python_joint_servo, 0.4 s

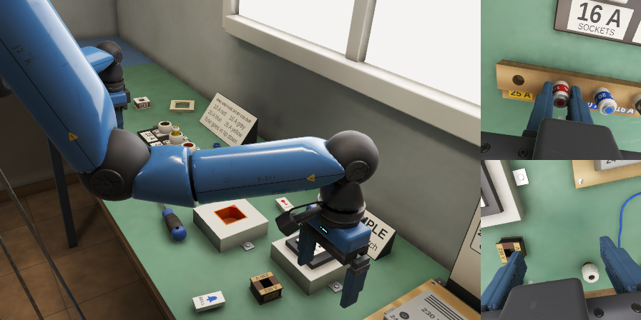R joints 30 19 81 0 -100 -30, 487 -450 121, 0 0 -100, 0 -100 0, 94. L joints 26 2 90 0 -91 -26, 411 380 46, 1 0 -100, 0 -100 0, 21. Torso joints 845. Base. Camera 73 -800 635, 48 72 -50, 84 -53 4
right.servo_j([0.523, 0.324, 1.418, -0.001, -1.742, -0.523])
right.gripper.move(0.094)
left.servo_j([0.461, 0.034, 1.564, 0.001, -1.592, -0.462])
left.gripper.move(0.021)
torso.move(0.845)
base.move(0.000, 0.000, 0.000)

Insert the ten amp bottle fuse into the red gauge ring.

left.servo_j([0.457, 0.030, 1.653, 0.001, -1.677, -0.457])
left.gripper.move(0.000)
